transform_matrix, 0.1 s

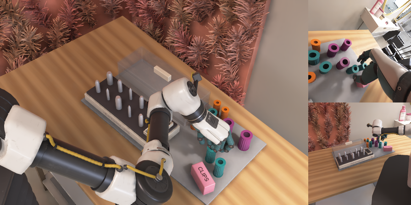R 294 -632 912, 0 0 -100, -27 -96 0, 45, tips 15 16 124, 24 77 125, 6 77 125, -10 40 67, -21 39 60. Base. Camera -393 -491 1875, 66 3 -75, 5 -100 1
matrix: 0.963 -0.268 -0.001 0.294 -0.268 -0.963 0.001 -0.632 -0.001 -0.001 -1.000 0.912; gripper: 0.045; thumb: 0.015 0.016 0.124; index: 0.024 0.077 0.125; middle: 0.006 0.077 0.125; ring: -0.010 0.040 0.067; little: -0.021 0.039 0.060
base: 0.000 0.000 0.000

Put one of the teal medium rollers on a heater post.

matrix: 0.963 -0.268 -0.001 0.294 -0.268 -0.963 0.001 -0.632 -0.001 -0.001 -1.000 0.901; gripper: 0.036; thumb: 0.015 0.021 0.124; index: 0.024 0.072 0.125; middle: 0.006 0.073 0.125; little: -0.021 0.039 0.059
base: 0.000 0.000 0.001
